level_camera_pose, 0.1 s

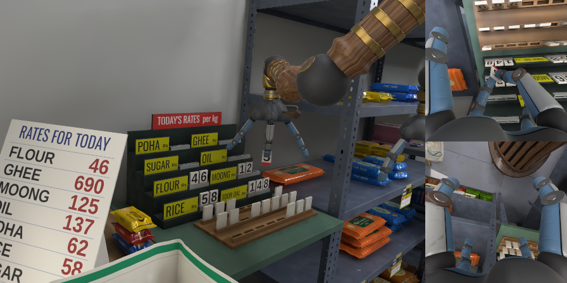R 604 255 927, 0 100 0, -98 0 -19, 195, tips 0 -110 179, 109 0 179, 0 109 179, -109 0 179. L 205 255 1126, 1 100 -1, -13 -1 -99, 3, tips 0 11 179, 127 0 172, 0 -11 179, -131 0 170. Base. Camera 436, 1 20 98, 100 -7 0
R651564482500600500402500481195t500500500i500500500m500500500r500500500 L551564531501600499487499401003t500500500i500500500m500500500r500500500 B500500500

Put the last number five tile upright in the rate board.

L551564536500600500522500402000t500496498m500506496r496500497
